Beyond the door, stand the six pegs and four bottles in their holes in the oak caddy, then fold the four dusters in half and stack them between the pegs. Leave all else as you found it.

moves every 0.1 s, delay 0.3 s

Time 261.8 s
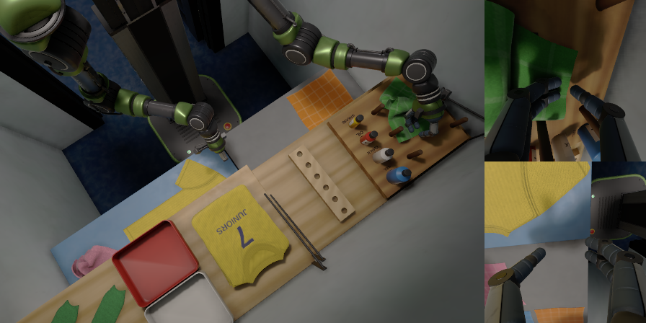C579 R469815324500600500444500583060t500461645i512538647m488538647e375761358 L634750324520593468549463421013t500516645i512486646m488485646e540733390

L512502491500499500500i500497501m500497501
L512502491
L512502491500498500500
L512502491i500496501
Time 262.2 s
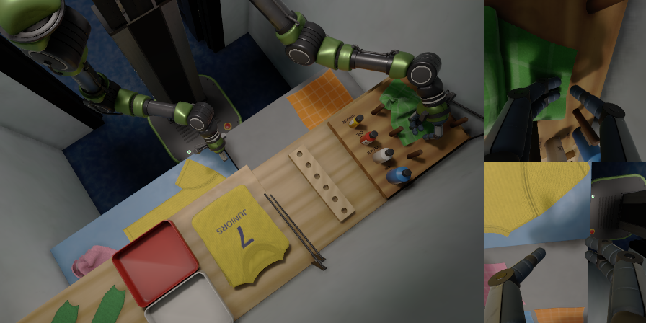C579 R469815324500600500444500583060t500461645i512538647m488538647e375761358 L638750322520593469550463422013t500516645i512486647m488486647e543730388

L512501491
L512501491500499499500m500497501
L512502491
L512502491500499499500
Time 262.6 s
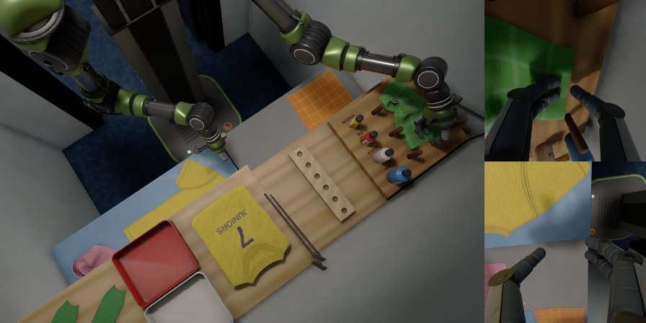C579 R469815324500600500444500583060t500461645i512538647m488538647e375761358 L642750319520593469551463423014t500516645i512485647m488485647e546725386

L510502492499499500500i500498501
L508502494
L505502496500499500500
hold
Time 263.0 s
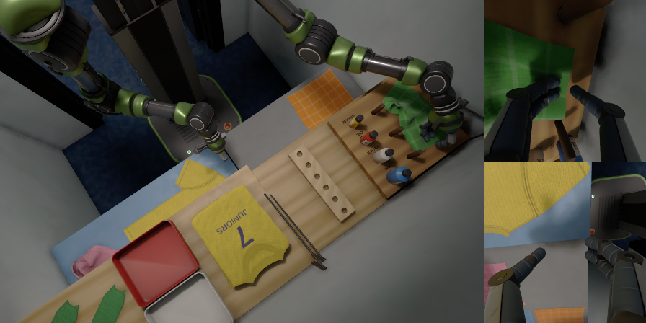C579 R469815324500600500444500583060t500461645i512538647m488538647e375761358 L646750316521593469552463423014t500516645i512484647m488485647e549720384

hold
Li500498501
hold
Lm500497500
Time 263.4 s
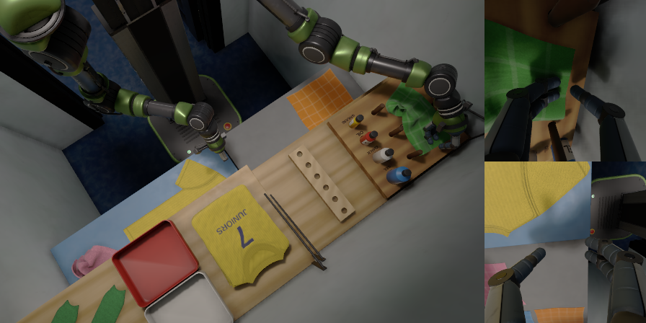C579 R469815324500600500444500583060t500461645i512538647m488538647e375761358 L648750315521593469553463424014t500516645i512484647m488485647e550718383

L498497501
L497489503499500499500i500499501
L494478506498501499500m500498501
L489465513497501498500m500500501
L483456520497502498500i500501499m500502500
L477454527497502498500
